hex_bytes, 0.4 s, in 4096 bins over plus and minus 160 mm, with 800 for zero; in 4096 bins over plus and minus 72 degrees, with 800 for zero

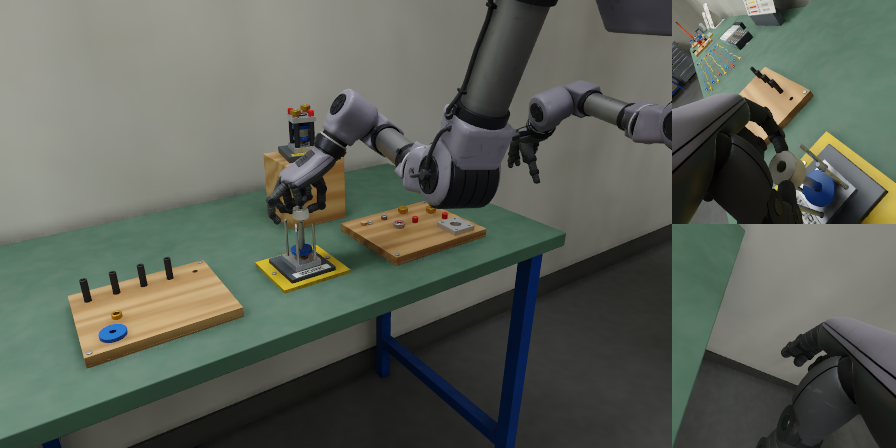R 478 420 1293, 20 97 10, -17 -7 98, 96, tips 15 -12 123, 26 105 124, 5 106 125, -16 106 122, -40 102 103. L -81 392 960, 0 100 -1, 96 0 28, 14, tips 15 -26 108, 23 -66 110, 5 -44 63, -16 -99 112, -28 -40 51. Base. Camera 1365, -1 40 92, 100 3 0

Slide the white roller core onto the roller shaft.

8008008008008008000008008008008008008008008008008008008008008008008027FF87C800800800FFF800800800800800800800800800800800800800800800800800800
